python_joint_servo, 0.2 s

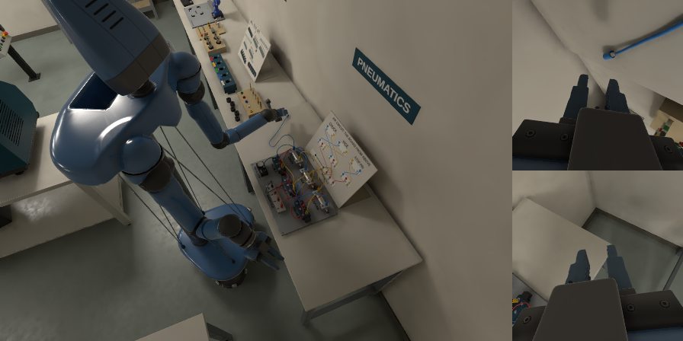R joints 20 5 140 0 -95 0, 504 -372 1137, 72 -26 -65, -34 -94 0, 26. L joints 46 2 89 -24 -41 -113, 412 644 875, 33 74 -59, -88 1 -48, 27. Torso joints 736. Base. Camera 576 -658 2134, -17 55 -82, 98 16 -10
right.servo_j([0.356, 0.090, 2.441, 0.005, -1.662, -0.002])
right.gripper.move(0.026)
left.servo_j([0.798, 0.039, 1.547, -0.427, -0.722, -1.964])
left.gripper.move(0.027)
torso.move(0.736)
base.move(0.000, 0.000, 0.000)

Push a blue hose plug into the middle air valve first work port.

left.servo_j([0.789, 0.048, 1.501, -0.487, -0.687, -2.302])
